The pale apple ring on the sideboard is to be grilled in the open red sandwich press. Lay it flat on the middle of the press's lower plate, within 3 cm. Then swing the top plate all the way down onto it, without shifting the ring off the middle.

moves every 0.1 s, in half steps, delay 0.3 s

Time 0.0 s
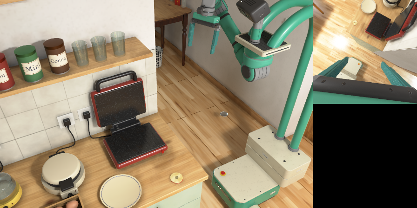C538 R555681599488598483426503567128e589662690

hold
R498506492
R494516480499500502500e479510496
R486534461497500505500e448528489
R481550444494500506500
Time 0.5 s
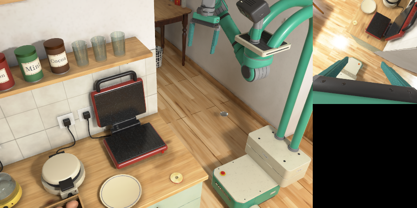C538 R555681598488598483426503567128e589662690

R478560430494500506500
R478564425493502507500
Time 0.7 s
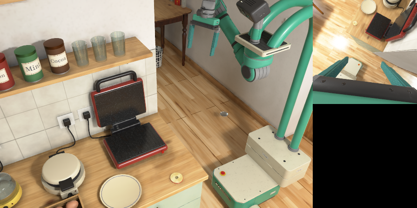C538 R554683596487597482426502567128e587662689

R476566422491502506500e430536469
R476566422491500506500e426540464
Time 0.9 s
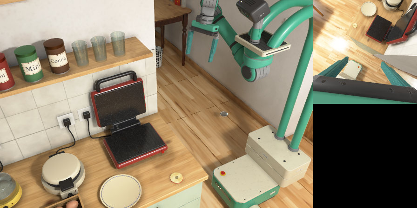C538 R552689589485597480426502567128e580666687

R474568420491500506500e442524464
R477568423492500509500e436534458
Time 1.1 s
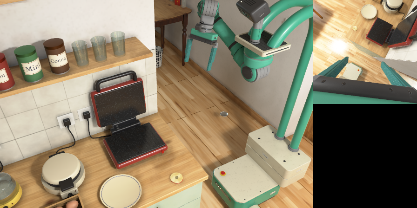C538 R550697581482596478426501567128e575667684

R476568422492500509500e427548450
R476568422491500506500e439538451
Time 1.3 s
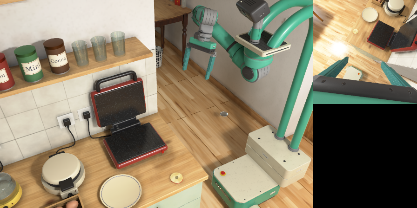C538 R547702574481595476426502567128e567671680

R476566424491500506500e453524455
R476566424492502509500e458518453
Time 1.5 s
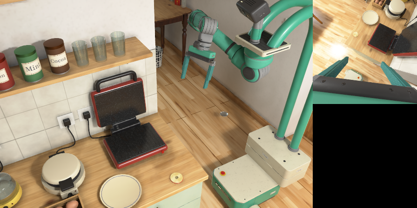C538 R545710565478594474426501567128e560674676

R474568423492502509500e459518449
R474568423492500509462e460522447
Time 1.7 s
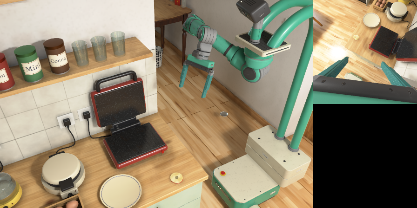C538 R542717557476593471426502567128e553679670

R476568424490500508500e458526446
R476568424491500506500e460530443
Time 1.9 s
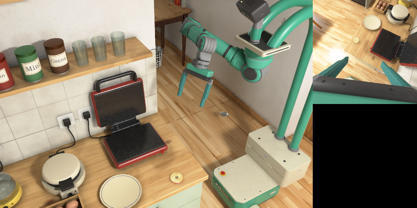C538 R539727546472591469427501568128e548681664

R473568425493500507500
R473568425492502509500
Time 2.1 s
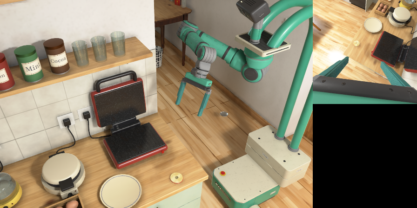C538 R536734538470589466427501568110e543683658

R475570426490502508500
R475570426493500507500
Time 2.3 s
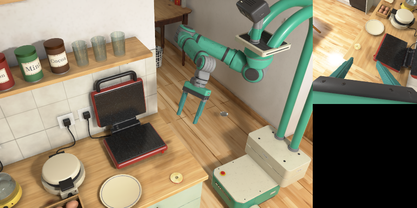C538 R534742530468588464427501568090e539686652

R474570428493500507500
R476570429492502509500
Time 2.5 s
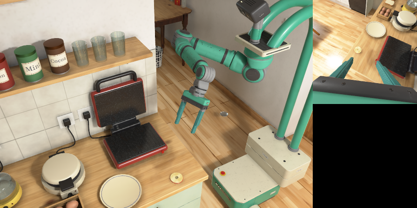C538 R531749521465586462427501568090e534690644

R475572433493502507500
R483572436493500507500
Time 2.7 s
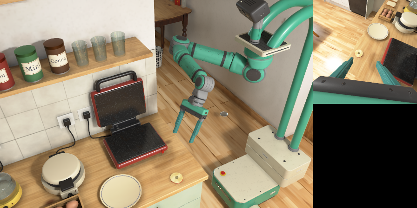C538 R528757513463584460427500568090e531695637

R480574445494500506500e487554452
R477576453495502504500e492554460
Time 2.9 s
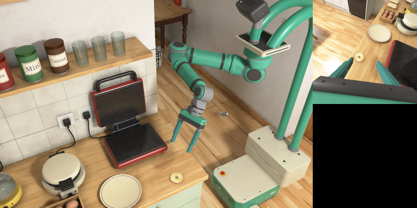C538 R526765505461582458427500568090e527702630

R479576461495502504500
R485576467
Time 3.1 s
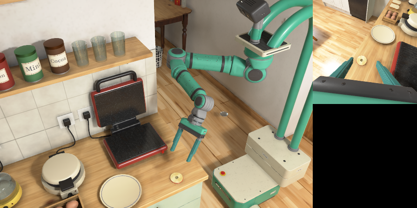C538 R525773498459580456427500568090e526708623

R488564474
R495546481499500502500
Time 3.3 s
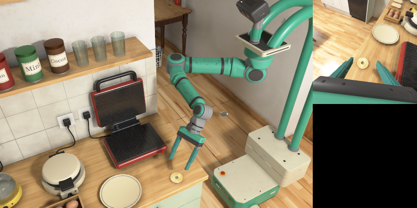C538 R523780494459579456427500569090e525714618

R497526489
R498510496
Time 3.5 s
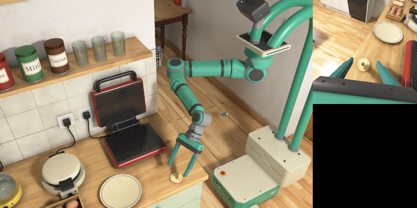C538 R521788490458579455427500569090e525720615

hold
hold
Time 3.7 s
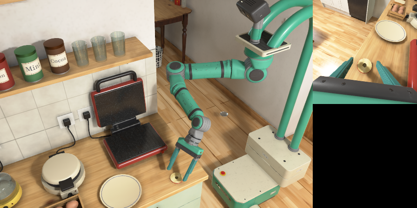C538 R521793488457578455427500569090e525724613

hold
R498502499
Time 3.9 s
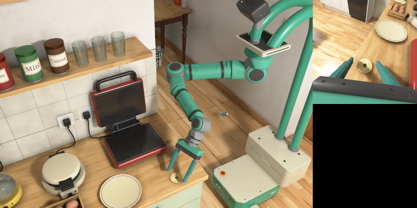C538 R521795488457578455427500569090e525725612

R498506499
R497508501
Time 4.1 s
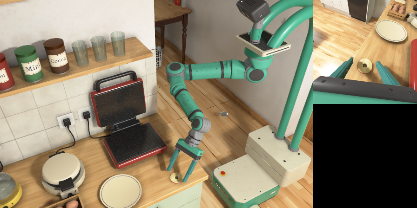C538 R521795488457578455427500569090e525725612

R499508502
R500510500
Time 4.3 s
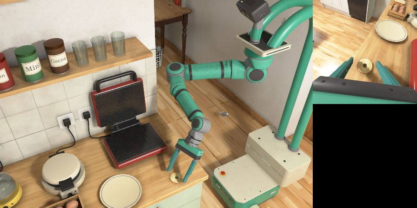C538 R520795487457578455427500569090e525725612

R500510500
R500510500
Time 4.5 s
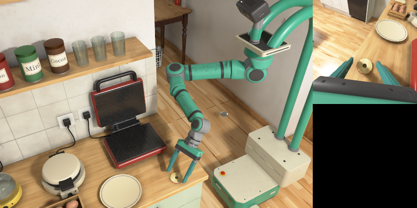C538 R520796487457578455427500569090e525726612

R500508500
R500508500
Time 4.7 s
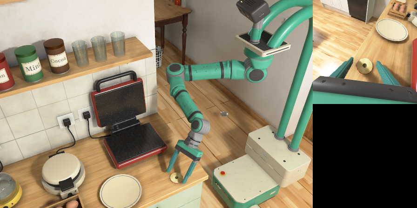C538 R520797487457578455427500569090e525726612

R500508500
R498510499
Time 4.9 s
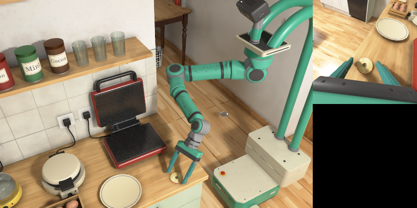C538 R520798488457578455427500569090e525727612

R498510499
R499508502
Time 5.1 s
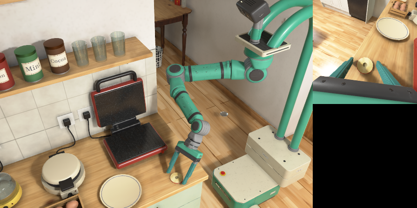C538 R520799488457578455427500569090e525728612

R500500500
hold
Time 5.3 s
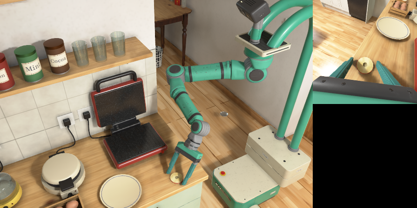C538 R520800487457578454427500569090e525728612

hold
hold
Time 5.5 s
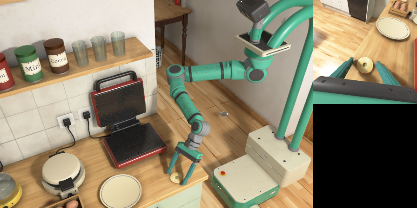C538 R520800487457578454427500569090e525729612

hold
hold
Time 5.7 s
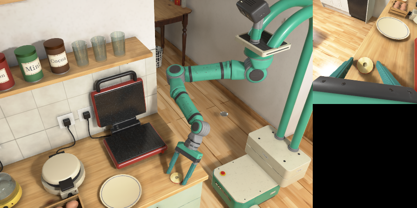C538 R520800487457578454427500569090e525729612

R500500500500500500497
hold
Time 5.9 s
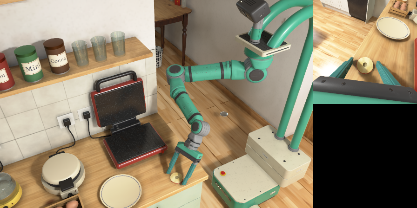C538 R520800487457578454427500569090e525729612

R499498502500500500497
hold
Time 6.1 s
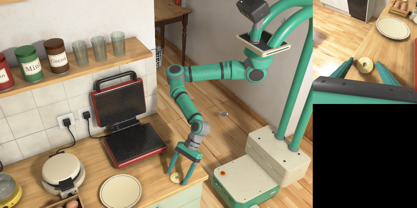C538 R520800487457578454427500569090e525729612

R500498500500500500497
hold
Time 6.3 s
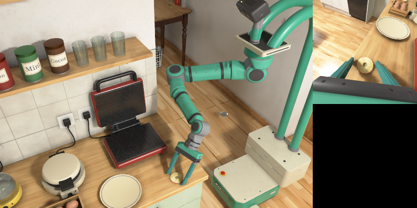C538 R520800488457578454427500569084e525729612

R500500500500500500497
hold
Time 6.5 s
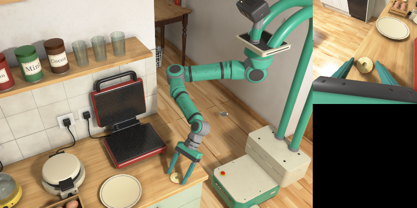C538 R520800488457578454427500569081e525728612

R500500500500500500497
hold
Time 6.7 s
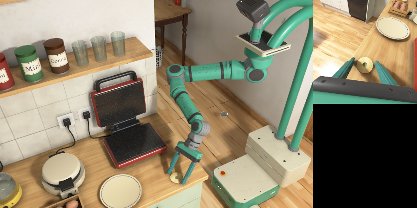C538 R520800488457578455427500569078e525728612

R500500500500500500497
hold
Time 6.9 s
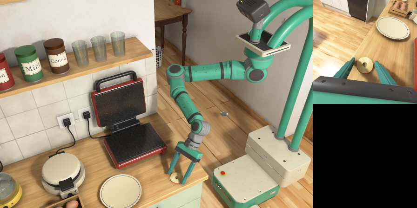C538 R520800488457578454427500569075e525728612

R500500500500500500497
hold
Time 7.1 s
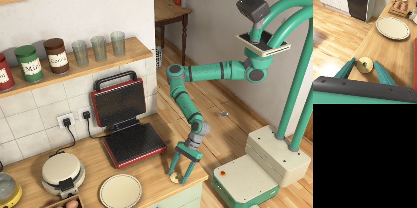C538 R520800488457578454427500569072e525728612

R500500500500500500497
hold
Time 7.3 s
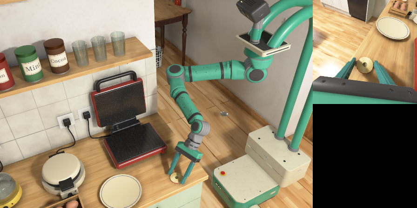C538 R520800488457578454427500569069e525728612

R500500500500500500497
hold
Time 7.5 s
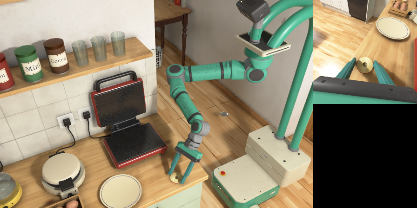C538 R520800488457578454427500569069e525728612

R500500500500500500497
hold
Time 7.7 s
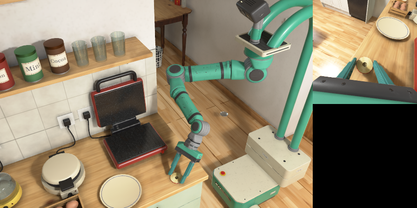C538 R520800488457578454427500569063e525728612

R498496499500500500497
R496482502
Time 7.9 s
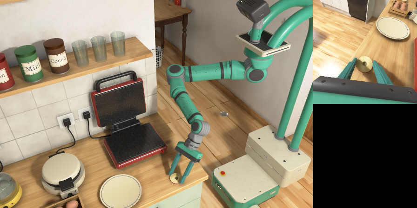C538 R520800488457578454427500569062e525728612

R493464507500502500497
R488440512500502500497
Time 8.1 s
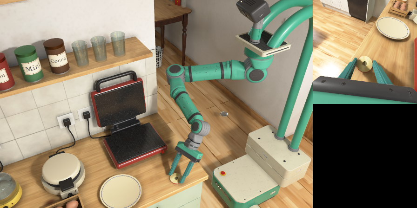C538 R520800488457578454427500569061e525728612

R483424516500504500497
R475416525500506500497
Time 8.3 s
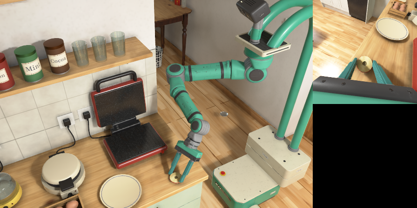C538 R519797488457578455428500569060e525727613

R466420533500508500497
R452434548500510500497
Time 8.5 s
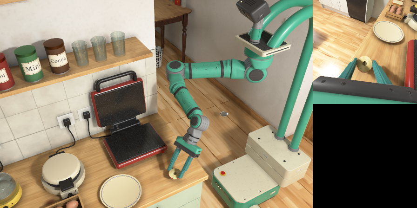C538 R518790490456578455428500570059e525723614

R437452560500514500497
R426470570500518500497
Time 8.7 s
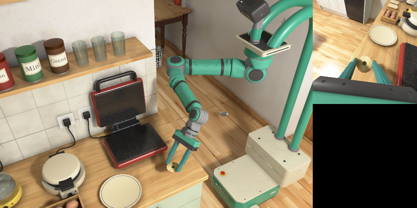C538 R516783492455578456430500571059e525717617

R423486575500520500497
R420496580500520500497
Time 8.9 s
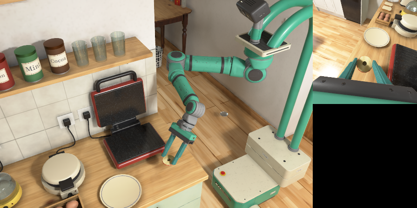C538 R509774498453578458433500575059e525712622

R420500580502520501497e514492553
R420500580502522501497e516492547
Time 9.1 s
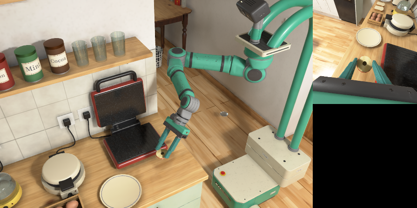C538 R501771506450578461439500579059e527710629

R420502580500522500497e515498544
R422508577500520500497
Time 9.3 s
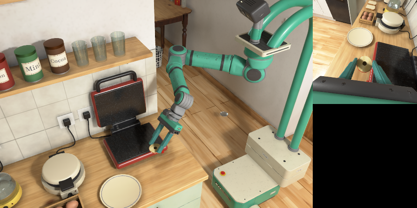C538 R492771515448578465445500583058e528710635

R428518571500516500497
R439530561500512500497
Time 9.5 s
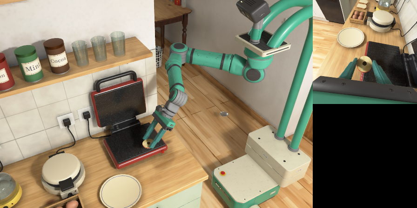C538 R484771524445578470452500588058e530709641

R451540549502510501497
R467540534502508501497
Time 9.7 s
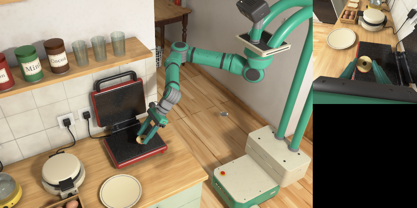C538 R475773532443578474458500591058e532710645

R479532520499504502497
R489518510499502502497
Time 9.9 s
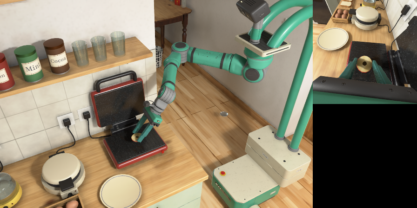C538 R469777538443578476462501592058e533712649

R498504503502500501497
R500498500502500501497
